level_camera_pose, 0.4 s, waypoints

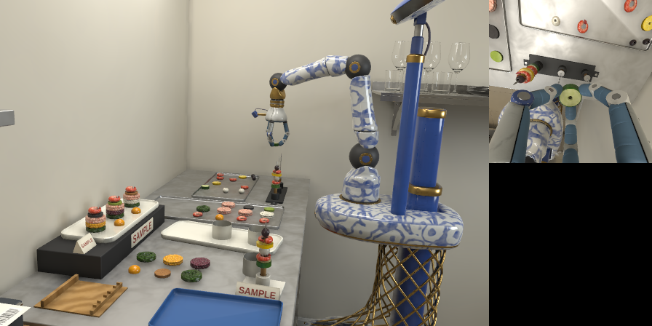R 138 276 1845, -1 100 1, 50 0 87, 29, tips 0 -22 147, 19 12 146, -20 12 146. Base. Camera 498, 1 20 98, 100 -4 0
R535569711499600501550500587029t500500500i500500500m500500500 B500500500

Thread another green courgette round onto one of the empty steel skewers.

R540569704500600500553500585014t500506498i493495497m507496497
